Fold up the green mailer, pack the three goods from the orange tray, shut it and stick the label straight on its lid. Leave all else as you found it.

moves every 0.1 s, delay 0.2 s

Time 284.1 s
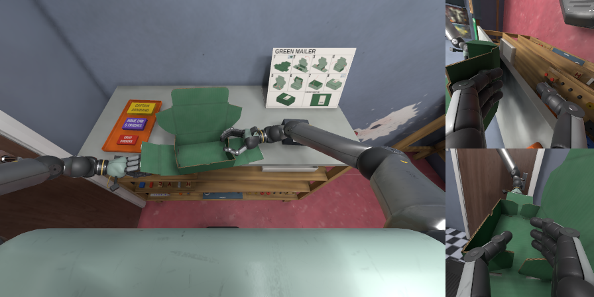C557 R504640348402507480479474594031t500478644i523526646m500526646r477528646e607592299 L424651325582553520448585488059t500539645i523463647m500463647r477463647e357556253 E500557

L538484508
L533490507
L525494505t500498500i500502500m500502500r500502500
L521497504t500497500i500501500r500501500
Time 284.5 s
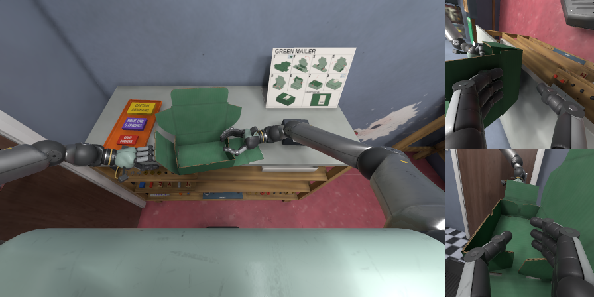C557 R504640348402507480479474594031t500478644i523526646m500527646r477528646e607592299 L437641328580557519444582487059t500539645i523463647m500463647r477463647e357555254 E500557

L520501504t500491499i500504499m500504499r500504499
L518505503t500482497i500509499m500509499r500509499
L516507503t500482496i500508499m500508499r500508499
L515509503t500486497i500505500m500505500r500505500
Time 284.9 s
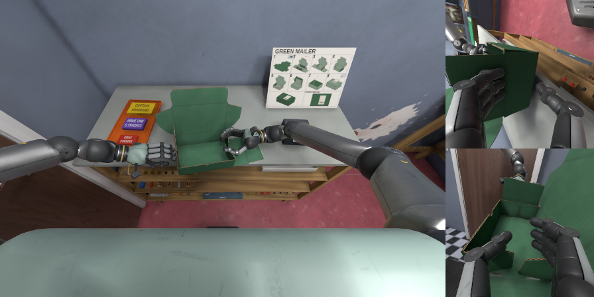C557 R504640348402507480479474594032t500477644i523526646m500527646r477528646e607592299 L447640330580557519444582487052t500536645i523466646m500466646r477466646e358556259 E500557

L513510502t500507502i500495502m500495502r500495502
L509506502i500491503m500491503r500492503
L506502501i500489503m500489503r500490503
Li500490502m500490502r500491502
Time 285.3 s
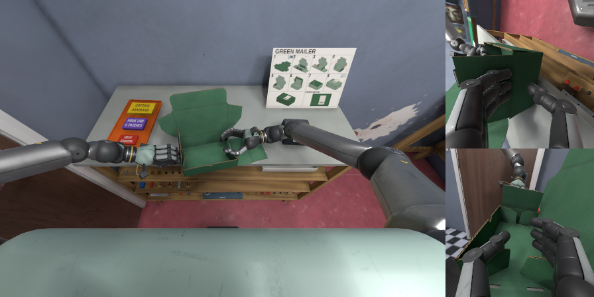C557 R505640348402507480479474594035t500474644i523526646m500527646r477529646e608592299 L452644331580557519445582487027t500521642i523477645m500477645r477477644e360558264 E500557

Li500492501m500492501r500492501
Lr500495501
hold
hold
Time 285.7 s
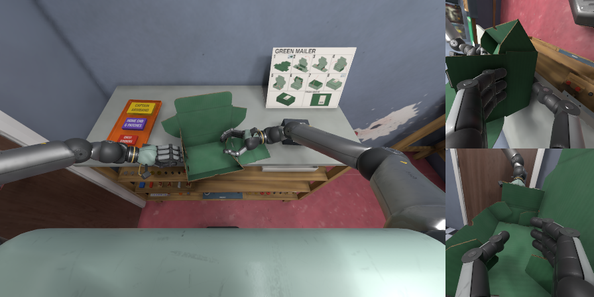C557 R504641347402507480479473594036t500473645i523526646m500527646r477529646e607593298 L453644331580557518445582487045t500531645i523468647m500468647r477468647e360558264 E500557

L489495497i500498500m500498500
L477490494i500499500r500499500
L470487492i500502500m500502500
L469486492500501500500i500504499m500504499r500502499
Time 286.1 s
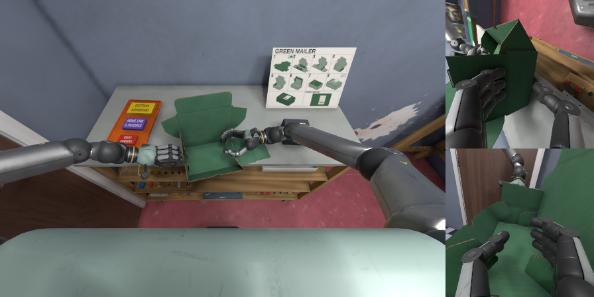C557 R504641347402507480479473594036t500473645i523526646m500527646r477529646e607593298 L451643331580557519445582487048t500532645i523466647m500466647r477466647e359558262 E500557

L469486493r500503499
L470483494500500501500
L479471498499500506500i500501500m500501500
L489460504497501512500t500499500i500501500m500501500r500501500
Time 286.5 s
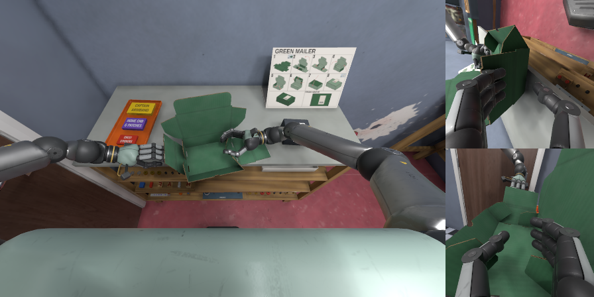C557 R504641347402507480479473594037t500473645i523526646m500527646r477529646e607593298 L437638328580557518444582487046t500532645i523468646m500468646r477468647e357554252 E500557

L506463511497501518500t500495500i500504500m500504500r500505500
L521473517498501523500i500508500m500508500r500508500
L533489521500502528500t500495500i500504500m500504500r500505500e512488562
L539504522502503530500t500495500i500504500m500504500r500505500e525483580
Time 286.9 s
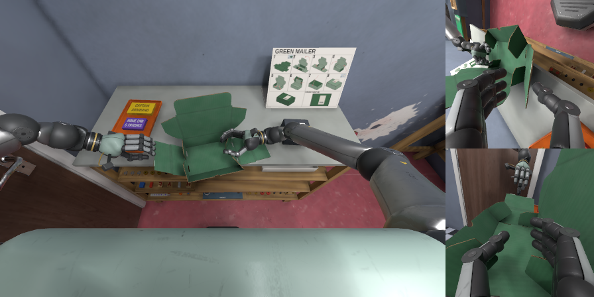C557 R505641348402507480479473594037t500473645i523526646m500527646r477529646e607593298 L432624330570569516432572485043t500531645i523470646m500470646r477470646e356551249 E500557

L540511521502503529500t500495500i500504500m500504500r500504500e537481587
L538514518502503527500t500497499i500502500m500502500r500502500
L532523518502502520500t500500501i500499500m500499500
L527534517501501510500t500499500i500502500m500501500r500501500
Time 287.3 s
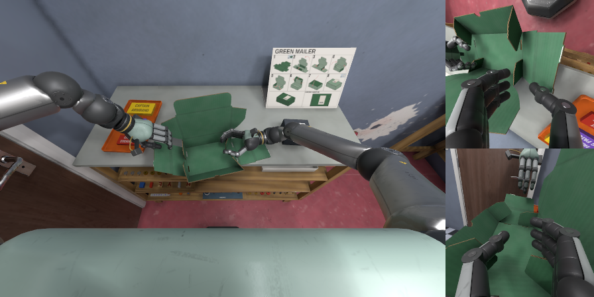C557 R504642347402506480479473594037t500473645i523526646m500527646r477528646e607593298 L446625339537592515408539489031t500525645i523476646m500476646r477477646e366545279 E500557

L517529511500500503500t500492498i500504499m500504499r500504499
L506513504t500499500i500499500m500499500r500500501
Lt500499500i500499500m500499500r500500501
Lt500502501i500500501m500500501
